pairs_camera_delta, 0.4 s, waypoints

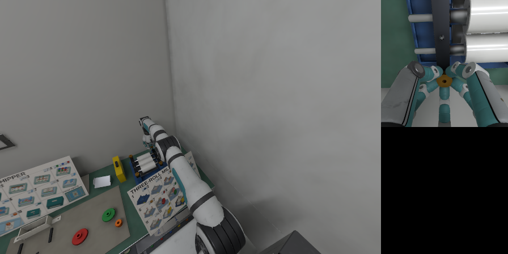R -320 165 1050, 0 80 60, -92 -23 31, 20, tips 0 -18 146, 17 -7 146, 10 14 146, -10 14 146, -16 -5 145. Base. Camera 906, 0 -80 -60

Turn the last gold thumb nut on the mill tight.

position x=-1 y=-1 z=-2 rotation rx=-0.1 ry=+39.2 rz=+29.2 grip=-14 thumb thumb_x=+0 thumb_y=+9 thumb_z=-5 index index_x=-14 index_y=+9 index_z=-9 middle middle_x=-11 middle_y=-14 middle_z=-10 ring ring_x=+9 ring_y=-13 ring_z=-9 little little_x=+15 little_y=+4 little_z=-9 | base forward=+0 left=+0 turn_left=+0.0
